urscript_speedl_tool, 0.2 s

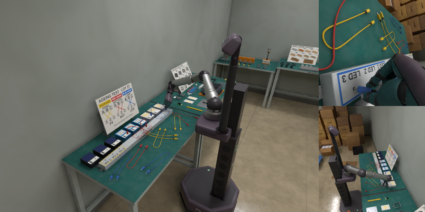R 68 964 1777, -43 90 -7, 13 -1 -99, 0, tips 13 35 126, 16 57 127, 6 44 65, -10 42 58, -22 41 52. Base. Camera 1040, 0 47 88, 100 0 0

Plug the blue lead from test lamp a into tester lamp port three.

speedl(in_tool([0.027, -0.005, -0.014, -0.08, 0.12, 0.04]), a=5)
rq_move(255)
set_thumb([0.006, 0.004, 0.002])
set_index([0.000, 0.000, 0.000])
set_middle([0.000, 0.000, 0.000])
set_ring([0.000, 0.000, 0.000])
set_little([0.000, 0.000, 0.000])
set_base([0.000, 0.000, 0.00])
